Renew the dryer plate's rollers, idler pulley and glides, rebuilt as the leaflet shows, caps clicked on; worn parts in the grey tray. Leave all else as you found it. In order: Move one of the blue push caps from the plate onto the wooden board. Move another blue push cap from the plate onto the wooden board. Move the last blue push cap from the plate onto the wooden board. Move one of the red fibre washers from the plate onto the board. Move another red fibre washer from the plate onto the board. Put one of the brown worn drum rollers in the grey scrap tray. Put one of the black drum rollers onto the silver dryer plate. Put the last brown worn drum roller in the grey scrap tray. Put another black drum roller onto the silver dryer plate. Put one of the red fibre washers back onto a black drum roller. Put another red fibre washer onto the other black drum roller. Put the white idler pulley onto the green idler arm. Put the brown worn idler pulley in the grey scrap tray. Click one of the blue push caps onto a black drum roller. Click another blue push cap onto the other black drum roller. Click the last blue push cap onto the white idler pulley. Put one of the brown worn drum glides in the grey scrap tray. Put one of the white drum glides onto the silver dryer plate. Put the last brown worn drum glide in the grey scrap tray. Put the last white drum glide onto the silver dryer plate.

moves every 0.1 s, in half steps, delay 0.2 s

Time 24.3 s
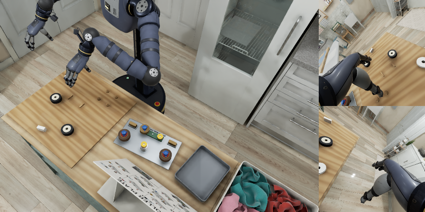C555 R346734513500600500427500431096t515488623i521606624m504606625r487607622l472604602e339717601 L409728449500600500573500569096t515512623i521394624m504394625r488393622l472396602e496711438

hold
L495500497499500502500
L471500484497500505500
L439502465494500509500e459522508
L413506452491500512500e443532514
L412510450489500511500e444532516
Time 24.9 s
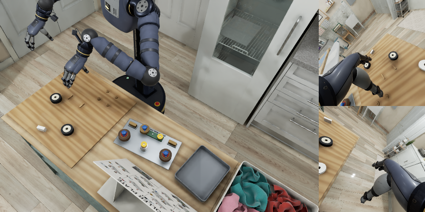C555 R346734513500600500427500431096t515488623i521606624m504606625r487607622l472604602e339717601 L403728445496600498573504569096t515512623i521394624m504394625r487393622l472396602e492713438

L432508461487500509500e455524513
L464504478e475514508
L488500493
hold
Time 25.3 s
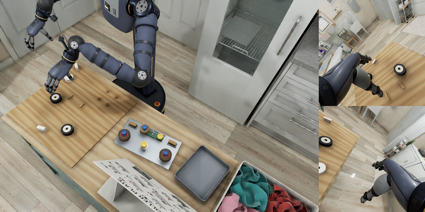C555 R345735513500600500427500431096t515488623i521606624m504606625r487607622l472604602e339717601 L388730437491599491572513568096t515512623i521394624m504394625r488393622l472396602e483718441

L500500500499500502500
hold
Le498514508
Le485538525
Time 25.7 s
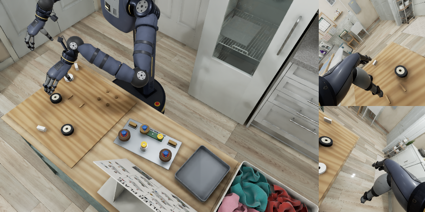C555 R346735513500600500427500431096t515488623i521606624m504606625r487607622l472604602e339717601 L388729436490599491572514568096t515512623i521394624m504394625r488393622l472396602e483718441

Le475558541
Le468564549
Le463562552
Le460556556
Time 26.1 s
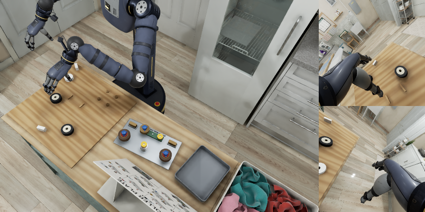C555 R346735513500600500427500431096t515488623i521606624m504606625r487607622l472604602e339717601 L388729436490599491572514568096t515512623i521394624m504394625r488393622l472396602e478729449

Le457552561
Le454546564
L501502502e454540564
Le470524544
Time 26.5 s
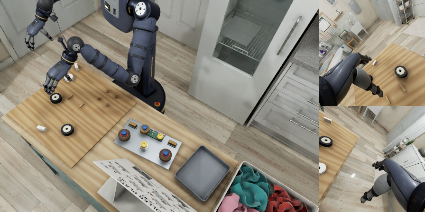C555 R346734513500600500427500431096t515488623i521606624m504606625r487607622l472604602e339717601 L388729436490599491572514568096t515512623i521394624m504394625r488393622l472396602e469740461

hold
hold
hold
B500500502
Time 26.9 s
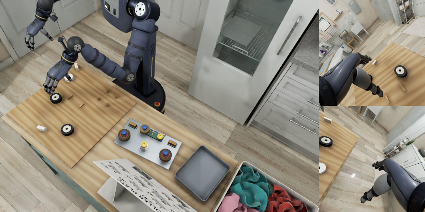C555 R346734513500600500427500431096t515488623i521606624m504606625r487607622l472604602e339717601 L388730436490599491572514568096t515512623i521394624m504394625r488393622l472396602e465743467

B500500506
B500500512
B500500519
B500500525
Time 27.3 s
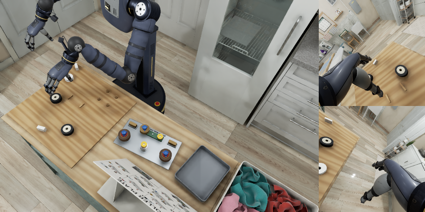C555 R346735511500600500428500430096t515488623i521606624m504606625r487607622l472604602e339717599 L390729435490599490571514569096t515512623i521394624m504394625r488393622l472396602e467743467

L503500497 B500500531
R502500499 B500500536
B500500542
B500500547
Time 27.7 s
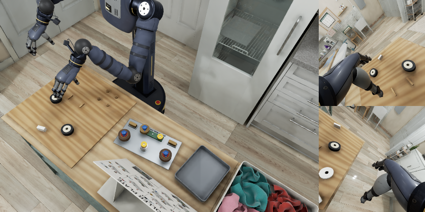C555 R352735501500600500435500424096t515488623i521606624m504606625r487607622l472604602e337717587 L402729429491599489565514575096t515512623i521394624m504394625r488393622l472396602e476743467

L502500501 B500500552
B500500557
B500500562
R501498498 B500500566
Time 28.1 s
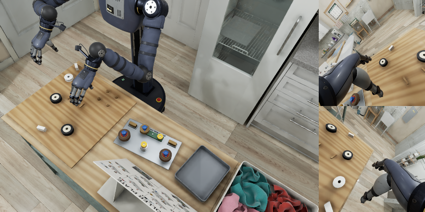C555 R363735484500600500447500415096t515488623i521606624m504606625r487607622l472604602e335717568 L424730421493599488553514584096t515512623i521394624m504394625r488393622l472396602e491743470

B500500570
L502500501 B500500573
R502500501 B500500577
B500500579
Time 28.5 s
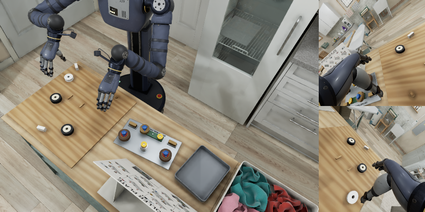C555 R382734465500600500466500406096t515488623i521606624m504606625r487607622l472604602e338717541 L455730416495599487534514593096t515512623i521394624m504394625r488393622l472396602e510743478

B500500582
B500500584
L502498501 B500500586
L502498501500498500500 B500500586
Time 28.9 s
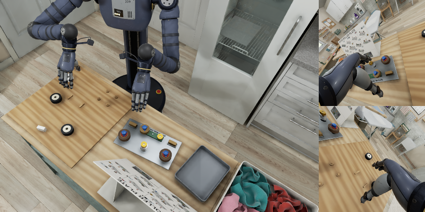C555 R409734448500600500489500401096t515488623i521606624m504606625r487607622l472604602e348717511 L491730418498599486511514598096t515512623i521394624m504394625r488393622l472396602e530743491

B500500587
B500500587
B500500587
B500500587
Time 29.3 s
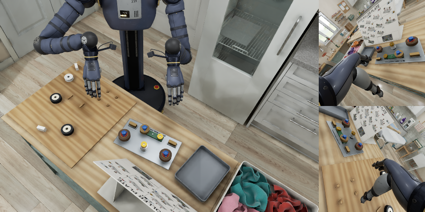C555 R437734439500600500512500401096t515488623i521606624m504606625r487607622l472604602e360717490 L524729428502599486488514598096t515512623i521394624m504394625r487393622l472396602e543743505

B500500586
B500500584
B500500582
B500500580
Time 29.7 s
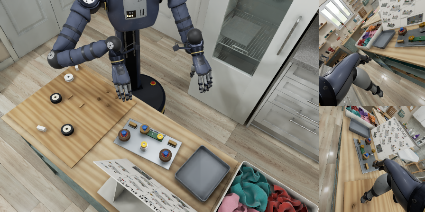C555 R471734436500600500537500407096t515488623i521606624m504606625r487607622l472604602e384717466 L557729448505599487463514592096t515512623i521394624m504394625r488393622l472396602e556743528

B500500576
B500500573
B500500570
L498500499 B500500566
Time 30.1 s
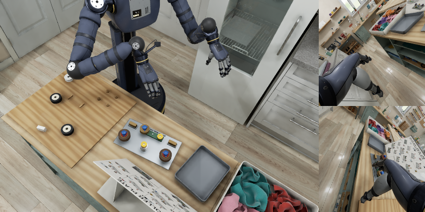C555 R501734441500600500557500418096t515488623i521606624m504606625r487607622l472604602e410717450 L582729473508599489443514581096t515512623i521394624m504394625r488393622l472396602e563743550

B500500561
B500500557
R498500499 B500500552
B500500547
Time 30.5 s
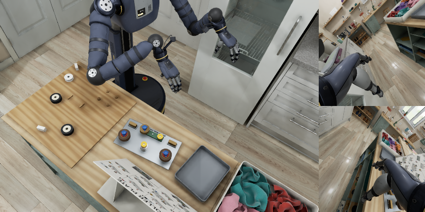C555 R527734452500600500573500432096t515488623i521606624m504606625r487607622l472604602e439717440 L600729500510599491427514567096t515512623i521394624m504394625r488393622l472396602e564743574

B500500541
R498500499 L499500498 B500500536
B500500530
L499500498500502500500 B500500524
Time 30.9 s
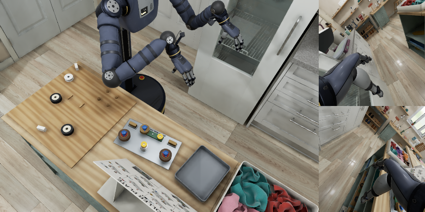C555 R539734460500600500581500441096t515488623i521606624m504606625r487607622l472604602e452717438 L606730516511599492420514558096t515512623i521394624m504394625r487393622l472396602e563743584

B500500518
R498500499 B500500512
hold
B503500501
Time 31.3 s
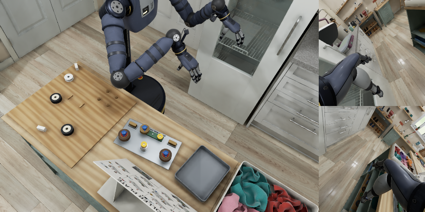C555 R546735465500600500585500447096t515488623i521606624m504606625r487607622l472604602e463717437 L610730525512599492416514553096t515512623i521394624m504394625r487393622l472396602e561743592

B512500500
R501500498 B523500500
B533500500
L507504496 B542500500
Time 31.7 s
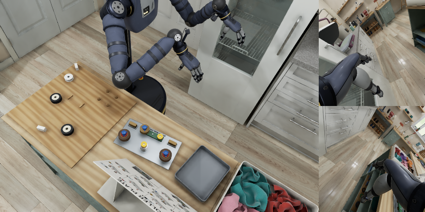C555 R550734463500600500585499447096t515488623i521606624m504606625r487607622l472604602e467717435 L613729524512599492416514553096t515512623i521394624m504394625r488393622l472396602e565743590

B550500500
B557500501
B563500501
B567500501
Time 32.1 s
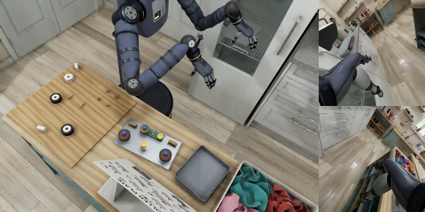C555 R568734452500600500585500447096t515488623i521606624m504606625r487607622l472604602e484717424 L631729513512599492416514553096t515512623i521394624m504394625r488393622l472396602e582743579

B568500501
B568500501
B567500501
B563500501
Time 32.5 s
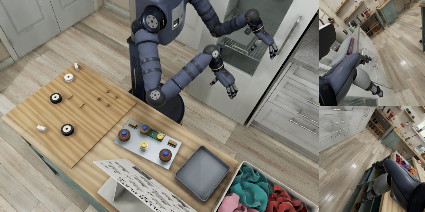C555 R593735437500600500585500447096t515488623i521606624m504606625r487607622l472604602e509717409 L656730497512599493416514552096t515512623i521394624m504394625r488393622l472396602e607743564

B558500501
B551500501
B543500501
B533500500
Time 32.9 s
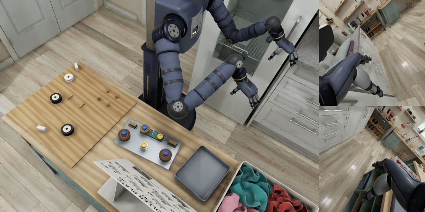C555 R615735424500600500585500447096t515488623i521606624m504606625r487607622l472604602e531717395 L678730484511599493416514552096t515512623i521394624m504394625r488393622l472396602e628743551

B523500500
B513500500
B504500498
B500500492
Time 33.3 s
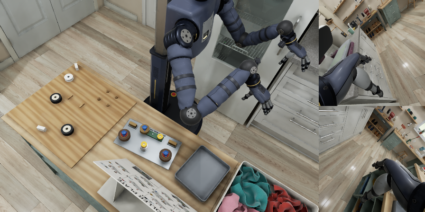C555 R624735418500600500585500447096t515488623i521606624m504606625r487607622l472604602e540717390 L687730479511599493416513552096t515512623i521394624m504394625r488393622l472396602e637743546

B499500482
B500500472
R499502496 L501502496 B500500464
L499500496 B500500456
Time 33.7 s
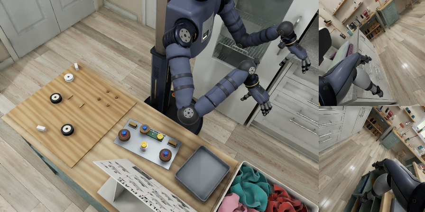C555 R619734415500600500583500444096t515488623i521606624m504606625r487607622l472604602e534717390 L684729473511599492418514556096t515512623i521394624m504394625r488393622l472396602e638743541

B500500448
L496498499 B500500441
B499500435
R499500498 B499500429
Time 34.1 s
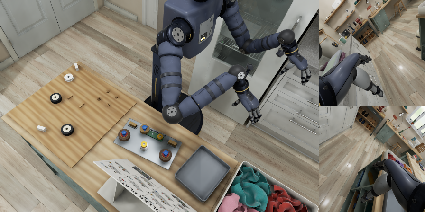C555 R602734404500600500573500432096t515488623i521606624m504606625r487607622l472604602e515717392 L676729451510599490427514567096t515512623i521394624m504394625r487393622l472396602e640743526

B500500424
B501500421
B500500419
L501500498 B500500417
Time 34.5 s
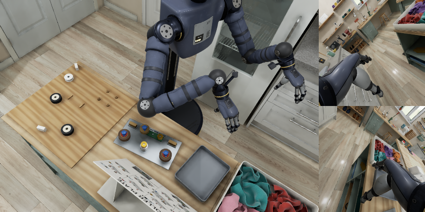C555 R575734393500600500556500417096t515488623i521606624m504606625r487607622l472604602e487717401 L657729423508599489444514582096t515512623i521394624m504394625r488393622l472396602e639743504

B500500416
B500500417
B500500419
B500500422
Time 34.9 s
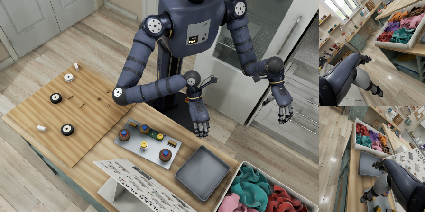C555 R543735389500600500534500406096t515488623i521606624m504606625r487607622l472604602e460717418 L630730397505599487466514593096t515512623i521394624m504394625r488393622l472396602e633743480

B500500426
B500500431
B500500436
L501500502 B500500443
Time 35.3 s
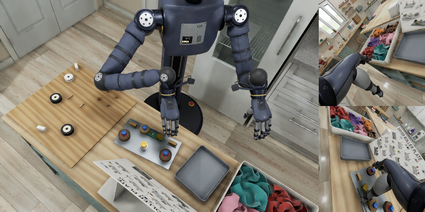C555 R518735391500600500515500401096t515488623i521606624m504606625r487607622l472604602e444717433 L604730382502599486485514598096t515512623i521394624m504394625r488393622l472396602e625743465

B500500450
B500500458
R504500501 B500500467
L502500501 B500500476
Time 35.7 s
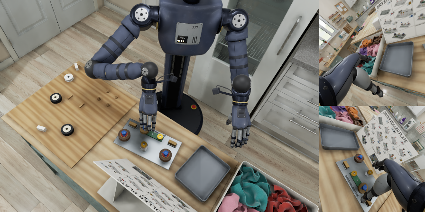C555 R495735397500600500498500400096t515488623i521606624m504606625r487607622l472604602e428717455 L579730373500599486502514599096t515512623i521394624m504394625r488393622l472396602e612743449

L504500501 B500500485
R502498499
L504500501
hold
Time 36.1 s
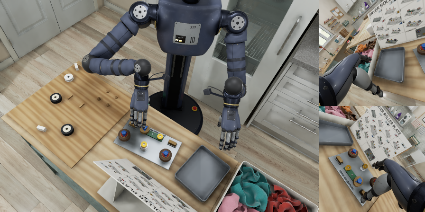C555 R489735399500600500492500400096t515488623i521606624m504606625r487607622l472604602e425717460 L572730371499599486507514599096t515512623i521394624m504394625r488393622l472396602e609743446

hold
hold
hold
B501500495
B505500480
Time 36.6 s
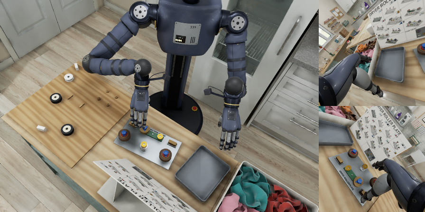C555 R490734399500600500493500400096t515488623i521606624m504606625r487607622l472604602e426717460 L572730372499599486507514599096t515512623i521394624m504394625r488393622l472396602e609743446

L498500499 B509500462
R494502498 B512499450
B513499450
B510500461
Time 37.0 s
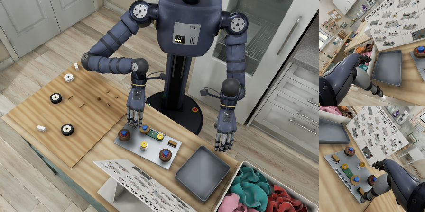C555 R484734400500600500487500401096t515488623i521606624m504606625r487607622l472604602e422717464 L565729368498599486513514598096t515512623i521394624m504394625r487393622l472396602e605743441

B505500481
hold
R508496502
hold
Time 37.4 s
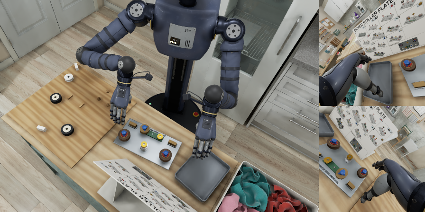C555 R469735403500600500476500403096t515488623i521606624m504606625r487607622l472604602e416717474 L546730362497599487524514596096t515512623i521394624m504394625r488393622l472396602e594743430

hold
L500500500
hold
hold
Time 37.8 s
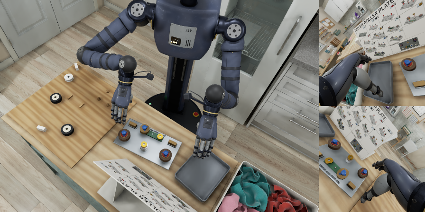C555 R470734403500600500476500403096t515488623i521606624m504606625r487607622l472604602e417717474 L546730362497599487524514596096t515512623i521394624m504394625r488393622l472396602e595743430

L500500500
hold
L500500500
hold
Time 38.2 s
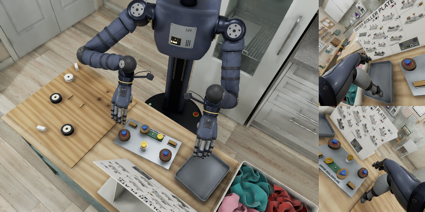C555 R470734403500600500476500403096t515488623i521606624m504606625r487607622l472604602e417717474 L547730362497599487524514596096t515512623i521394624m504394625r488393622l472396602e595743430

Li501500500r500516501l500505502
Li502500500m501500500r500544493l502529507
Lm502500500r502563465l506558492
Li502500500r503549448l507559464
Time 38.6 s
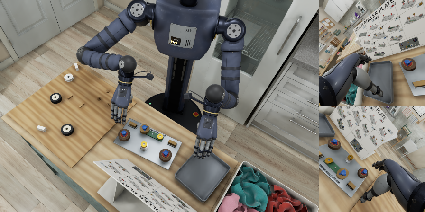C555 R470734403500600500476500403096t515488623i521606624m504606625r487607622l472604602e417717474 L547729362496599487524514596096t515512623i522394624m504394625r488402623l472399604e595743430

Lr502521456l505534455
Lr501504480l501508467
Ll500500488
Lr500500498l501500498
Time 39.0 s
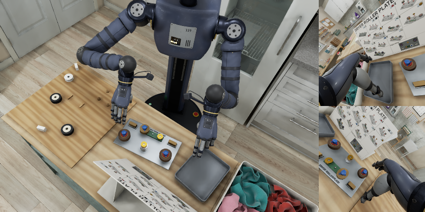C555 R470734403500600500476500403096t515488623i521606624m504606625r487607622l472604602e417717474 L547730362497599487524514596096t515512623i524395624m506394625r490460574l479462575e595743430

Lr500499496l500500496
Ri501500500m501500500r500484501l500495502 Ll500499497
Ri502500500r500456492l502471507 Lr500500498
Rm502500500r502438465l506442491 Lr500500499
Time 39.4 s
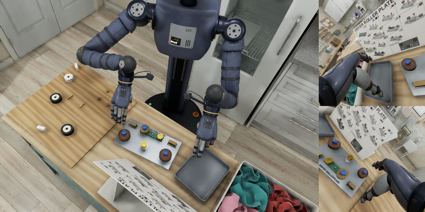C555 R470734403500600500476500403096t515488623i521606624m504606625r487606622l472604602e417717474 L547730362497599487524514596096t515512623i524395624m506394625r490460568l479461561e595743430

Ri502500500r503451448l507441464
Rr503477457l505466455
Rr501496479l501493467
Rl500501486
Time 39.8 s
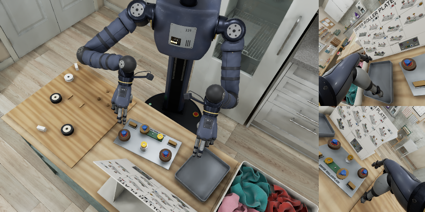C555 R470734403500600500476500403096t515488623i524605624m506606625r490540575l479538575e417717474 L547730362497599487524514596096t515512623i524395624m506394625r490460566l479461560e595743430

R501500498t500502501i500496501m500498500r500501496l500500494
R496514484500492500500t500511501i500486501m500489500 L514506495502504501500
R493530465500480500500t500511501i500486501m500488500 L530514487502510499500
R491546450500470500500t500513501i500489500m500488500r500500499 L552524477505516497500
